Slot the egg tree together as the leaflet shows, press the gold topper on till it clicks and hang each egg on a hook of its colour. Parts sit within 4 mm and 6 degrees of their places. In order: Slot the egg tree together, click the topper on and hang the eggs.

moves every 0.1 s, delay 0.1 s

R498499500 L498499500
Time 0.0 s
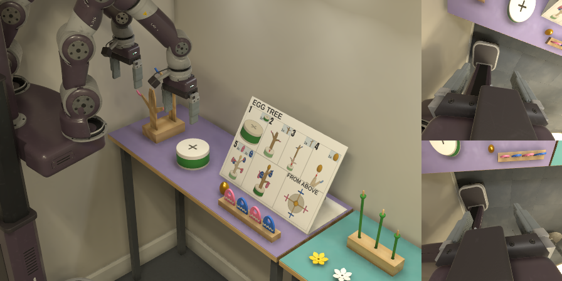C533 R475748663499600500574501433094e427643648 L430749720500600500574500433094e376649711

R498497500 L498497500
R499491500e500492500 L499492500e500492500
R499484500e501484500 L499484500e501484500
R498477500e500479500 L498478500e500479500
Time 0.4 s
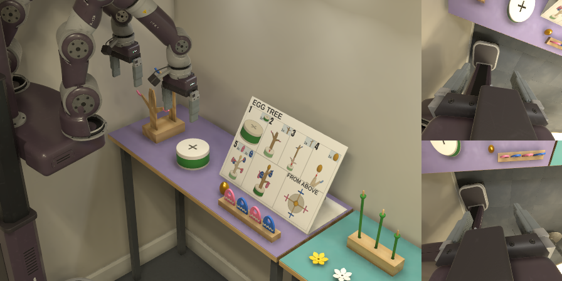C533 R475746663499600500574501433094e427642648 L430747720500600500574500433094e376648711

R498473500e496478499 L498473500e497477500
R498475500e498478499 L498475500e498478500
R498477500e500479500 L498477500e499479500
R499479500e500480500 L499479500e500480500
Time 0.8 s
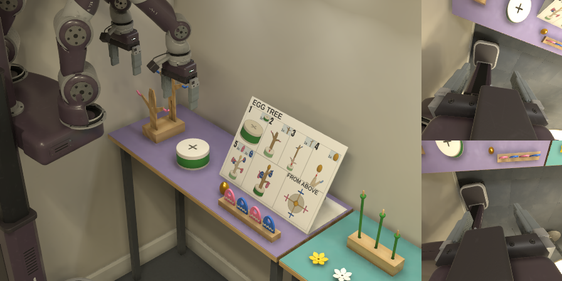C533 R475735663499600500574501433094e426633648 L430736720500600500574501433094e375639711

R499480500e501480500 L499480500e501480500
R499479500e501479500 L499480500e501480500
R499478500e500479500 L499479500e500479500
R498479500e500480500 L498479500e500479500
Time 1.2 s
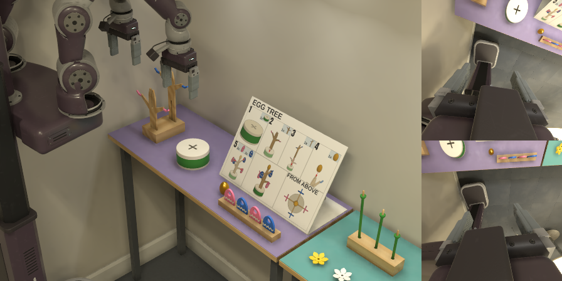C533 R475726663499600500574501433094e426624648 L430727720500600500574501433094e375630711

R498483500e503480501 L498483500e502481500
R498490500e504485501 L498490500e503486501
hold
L499499500
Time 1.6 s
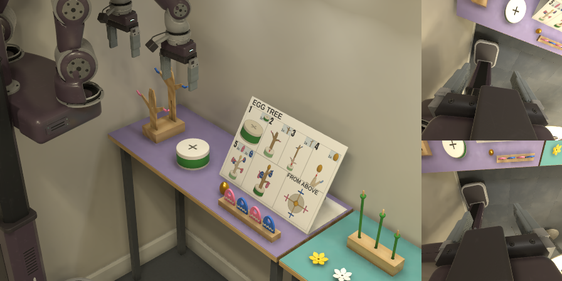C533 R475721662499600500574501433094e427616648 L430722720500600500574501433094e376622711

R499498501
hold
hold
B502497500
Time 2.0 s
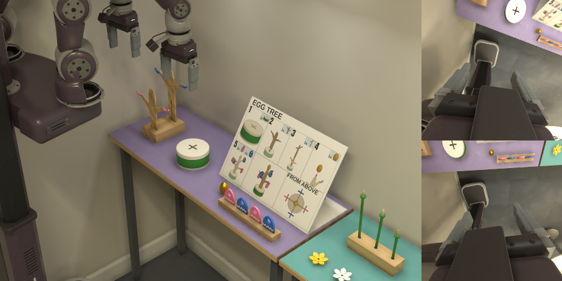C533 R475721663499600500574501433094e427616648 L430722720500600500574501433094e376622711

B510490500
B520479500
B529469500
B535461500
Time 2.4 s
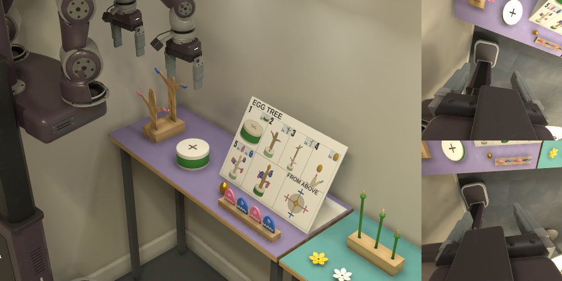C533 R481720663500600500574500433094e433616648 L436721720501600500574500433094e382622711

B539458500
B539457500
B536461500
B530468500
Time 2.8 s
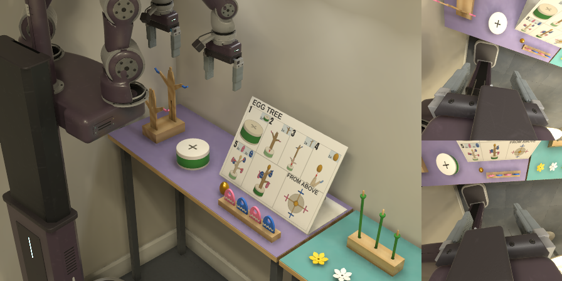C533 R509721663499600500574501433094e457616648 L464722720499600500574501433094e406622711

B522477500
R493497500 B511488500
hold
hold
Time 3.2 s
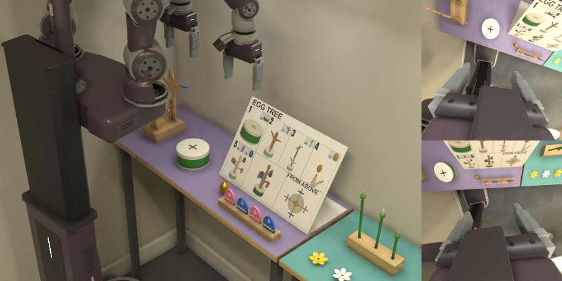C533 R520721663499600500574501433094e470615648 L475722720499600500574501433094e419621711

hold
hold
hold
hold
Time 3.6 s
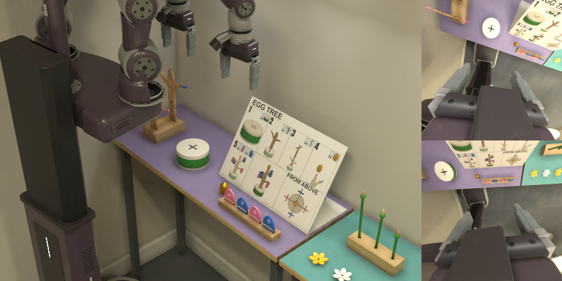C533 R518721663499600500574501433094e471616648 L474722720500600500574500433094e420622711

hold
hold
hold
L497500500500500500494
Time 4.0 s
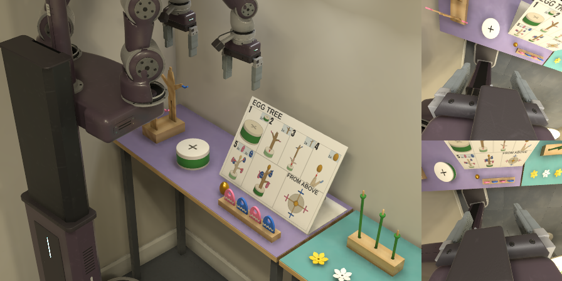C533 R519721663499600500574501433094e471616648 L474722720500600500574501433094e420622711

L497503504500497500500
L495508508500494500483
L491516516500489500500
L486523523500484500481
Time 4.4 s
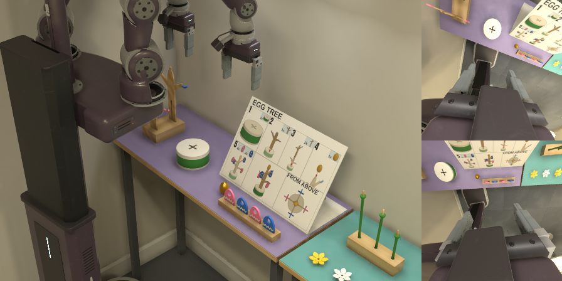C533 R519721663499600500574501433094e471616648 L473724722499600500578501438071e420622712

L483529529500480499500
L480532532500477499486
L480534533501476500500
L480534534501476500494
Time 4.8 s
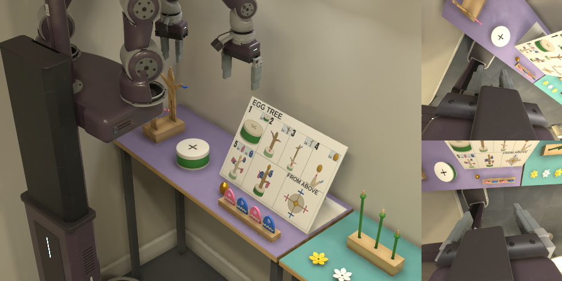C533 R519721663499600500574501433094e471616648 L466738735500600499594500465038e423626719

L480534533501477500500
L480534533501476500500
L480534534501476499500
L480534534501476499500
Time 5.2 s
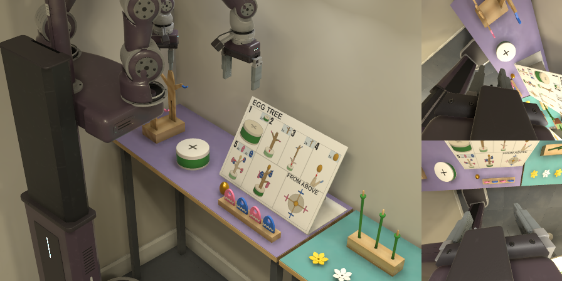C533 R519721663499600500574501433094e471616648 L458753749499600499600501500032e428633730

L480534534501476500500
L480534534502476500500
L480534533502476500500
L481533532501477499500
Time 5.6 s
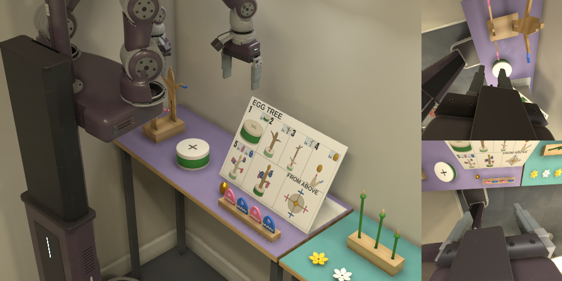C533 R519721663499600500574501433094e471616648 L450768764500600499594501535032e430644744

L482531530501479499500
L484527527501481500500
L489519520502486500500
L493511512502491500500
